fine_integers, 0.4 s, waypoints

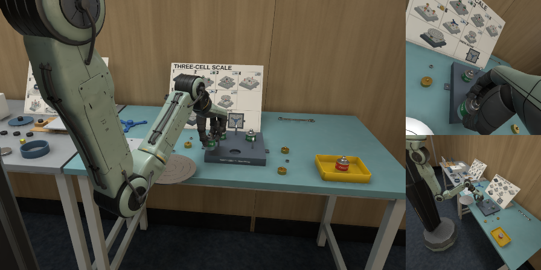R 523 242 941, 5 2 -100, 92 38 5, 31, tips 19 29 149, 31 80 150, 7 78 150, -14 52 68. Base. Camera 19 -536 1405, 47 77 -44, 86 -52 0
52343,24209,94116,17359,25852,701,3098,1944,2902,14862,3086,7981,15009,749,7840,14977,-1424,5205,6765,0,0,0

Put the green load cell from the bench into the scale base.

60253,21053,93316,17582,25696,696,1710,2157,5204,14251,2887,6681,14609,765,6820,14604,-1428,5213,6767,-5,-1,-3
